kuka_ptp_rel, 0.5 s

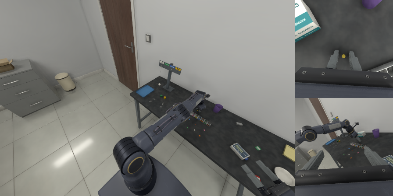R joints 38 31 0 118 76 74 38, 440 -212 213, 52 85 -7, 80 -51 -31, 110. L joints -6 91 -44 13 34 60 151, 776 130 15, 32 -16 -93, -44 -90 0, 28. Torso joints 512. Camera 31 57 748, 49 50 -71, 71 -70 0

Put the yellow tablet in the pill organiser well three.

L: GRIP(7.8)
